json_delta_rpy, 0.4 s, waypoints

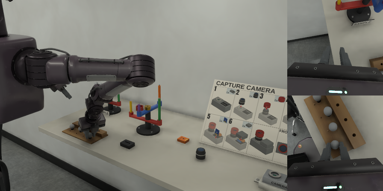R 368 -60 882, 20 46 -87, 92 -40 0, 22. L 524 285 964, 51 -15 -85, -28 -96 0, 25. Base. Camera -416 -997 1483, 74 58 -33, 61 -79 -3

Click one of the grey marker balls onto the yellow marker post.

{"right": {"position": {"x": 116.7, "y": -35.2, "z": 98.2}, "rotation": {"roll": 0.3, "pitch": -0.1, "yaw": -20.8}, "grip": 0.00}, "left": {"position": {"x": -0.3, "y": -0.3, "z": 0.3}}, "base": {"forward": 0.0, "left": 0.1, "turn_left": 0.0}}
